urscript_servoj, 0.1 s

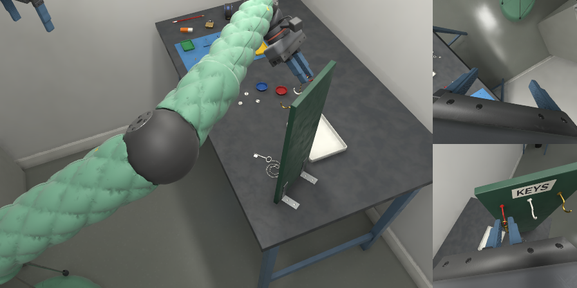R joints -47 136 34 70 81 -98 -70, 864 -720 428, -15 -72 -68, -98 20 0, 15. L joints 127 25 -93 100 -55 97 -104, 641 -35 551, 0 0 -100, 0 100 0, 110. Torso joints 681. Camera 162 -852 1063, 51 31 -80, 46 -89 -5
servoj([-0.8170, 2.3672, 0.5945, 1.2199, 1.4183, -1.7055, -1.2214]) # right
rq_move(221) # right
servoj([2.2163, 0.4394, -1.6209, 1.7374, -0.9637, 1.6900, -1.8190]) # left
rq_move(0) # left
set_torso([0.681])

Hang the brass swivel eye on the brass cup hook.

servoj([-0.8204, 2.3350, 0.6554, 1.1784, 1.5194, -1.6943, -1.2690]) # right
rq_move(237) # right
